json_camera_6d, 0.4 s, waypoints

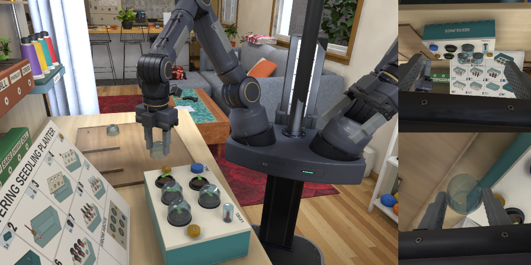R -117 42 808, -2 91 41, 87 22 -44, 48. L 315 -15 635, -69 68 25, 8 41 -91, 110. Base. Camera 1364, 2 -91 -41
{"right": {"position": [-0.117, 0.042, 0.808], "rotation": [0.494, -0.349, 0.797, 0.869, 0.224, -0.441], "gripper": 0.048}, "left": {"position": [0.315, -0.015, 0.635], "rotation": [0.720, 0.607, 0.335, 0.079, 0.408, -0.909], "gripper": 0.110}, "base": [0.000, 0.000, 0.000]}

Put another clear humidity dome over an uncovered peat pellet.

{"right": {"position": [-0.028, 0.063, 0.722], "rotation": [0.428, -0.364, 0.827, 0.904, 0.193, -0.382], "gripper": 0.046}, "left": {"position": [0.315, -0.016, 0.635], "rotation": [0.720, 0.607, 0.335, 0.079, 0.409, -0.909], "gripper": 0.110}, "base": [0.000, 0.000, 0.000]}
